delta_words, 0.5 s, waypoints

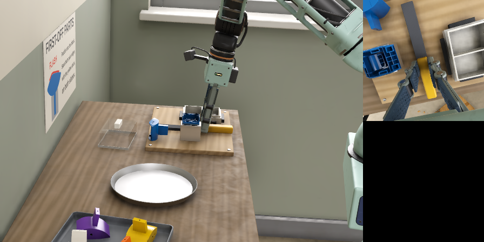R 91 571 1499, -17 99 1, 3 -1 100, 21. Base. Camera 1427, 2 36 93, 100 -5 0

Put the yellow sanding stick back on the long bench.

R up 85 near 3 tipnear 1 close 21 B500500500
